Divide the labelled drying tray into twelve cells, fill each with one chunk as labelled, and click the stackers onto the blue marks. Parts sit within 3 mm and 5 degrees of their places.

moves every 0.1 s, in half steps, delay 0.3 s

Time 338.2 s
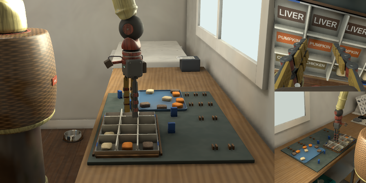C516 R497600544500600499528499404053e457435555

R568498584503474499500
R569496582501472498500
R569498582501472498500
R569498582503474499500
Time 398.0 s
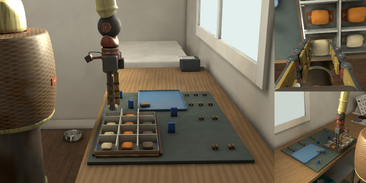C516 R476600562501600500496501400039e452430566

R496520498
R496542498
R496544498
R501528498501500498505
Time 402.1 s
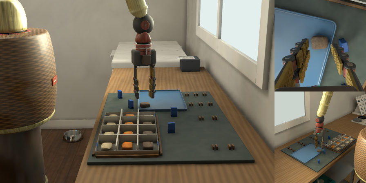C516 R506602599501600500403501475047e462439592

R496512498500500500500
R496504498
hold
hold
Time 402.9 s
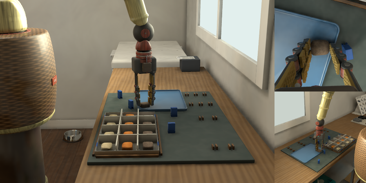C516 R506610599501600500404501473039e465445592

R499476497500494500500
R500454496500486500500
R500446489501474498500
R496456479500466500500
R498468469500462500500
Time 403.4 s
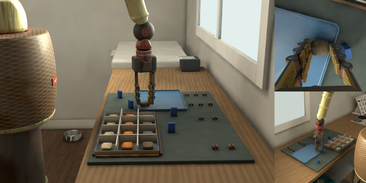C516 R507607599501600500404501470039e465444592

R499478462499460502500
R500486459499460502500
R501490457500460500500
R499494456500462500500
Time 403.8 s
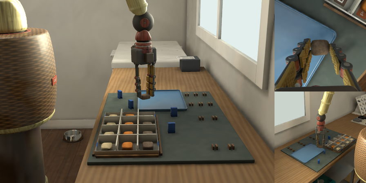C516 R506599594501600500415501447039e461437589

R500496454500462500500
R498498455500460500500
R499498456498460499500
R499496456498462499500
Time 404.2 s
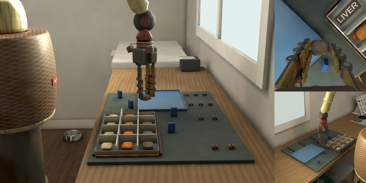C516 R507598585501600500434501425039e461435583

R499496456500462500500
R498498454500460500500
R500498454498460499500
R499498456498462499500
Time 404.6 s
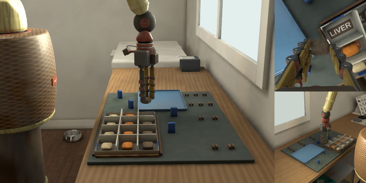C516 R507598576501600500458501409039e461435577

R499500458500462500500
R500506461500466500500
R500510465498474499500
R500506480498484499500
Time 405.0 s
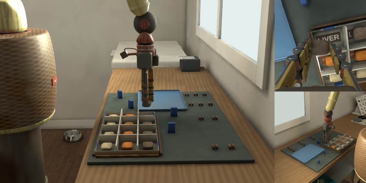C516 R508598566501600500486500401039e461435571

hold
hold
hold
R496498498
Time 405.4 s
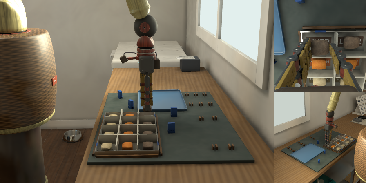C516 R508600561501600500503500400039e462437567

hold
hold
hold
R496522500502502501500
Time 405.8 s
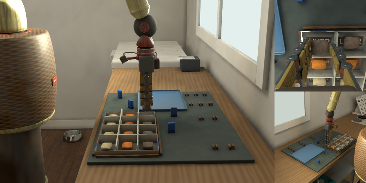C516 R508600561501600499503499400039e462437567

R494542504
R494546504
R500530500501500498505
R496514498
R496502498
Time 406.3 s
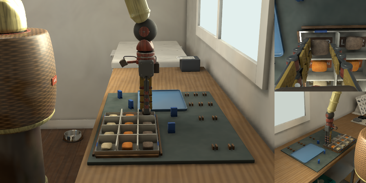C516 R507605561501600500502500400039e464442566

hold
R498498499
hold
hold
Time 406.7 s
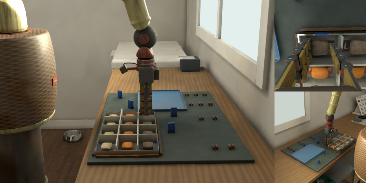C516 R507610561501600500502500400042e466445566

hold
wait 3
R497496501
hold
hold
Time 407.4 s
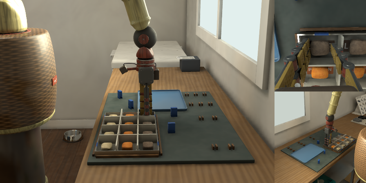C516 R507610561501600500502500400044e466445566

R498496499
hold
R498492499500500500482
R500466500
R508440501
R536434511500496500500
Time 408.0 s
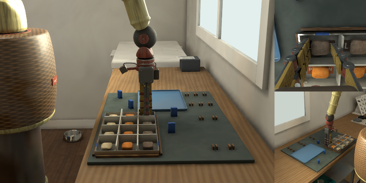C516 R507610561501600500502500400044e466445566

R570448524499492502500
R597472533499492502500
R602494536500492500500
R581510529500494500500
